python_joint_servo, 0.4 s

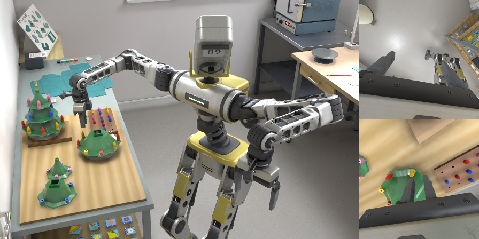R joints 100 105 -104 106 -94 86 50, 279 -532 924, 0 -1 -100, -76 -65 0, 21. L joints -3 116 9 101 116 -91 14, 359 435 1105, 0 0 -100, 0 -100 0, 110. Torso joints 416. Base. Camera 1221 917 1942, -64 -58 -51, -67 74 0
right.servo_j([1.740, 1.840, -1.822, 1.842, -1.643, 1.500, 0.869])
right.gripper.move(0.021)
left.servo_j([-0.044, 2.020, 0.162, 1.771, 2.033, -1.584, 0.251])
left.gripper.move(0.110)
torso.move(0.416)
base.move(0.000, 0.000, 0.000)

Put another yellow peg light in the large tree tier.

right.servo_j([1.781, 2.106, -1.813, 1.858, -1.691, 1.539, 0.516])
left.servo_j([-0.043, 2.017, 0.160, 1.774, 2.030, -1.582, 0.253])
torso.move(0.418)
